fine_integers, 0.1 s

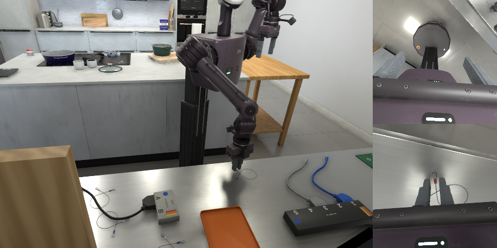R 424 -334 19, 0 0 -100, 32 95 0, 16. L 307 -19 445, 0 0 -100, 0 -100 0, 110. Base. Camera 777 -1061 655, -59 65 -49, 73 69 4
42420,-33371,1926,5031,30971,-25,1567,30691,-1878,44480,-31399,3,35,11000,0,0,0

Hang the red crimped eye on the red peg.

42667,-33452,1421,5650,30873,-17,1567,30713,-1851,44470,-31400,2,42,11000,5,3,2
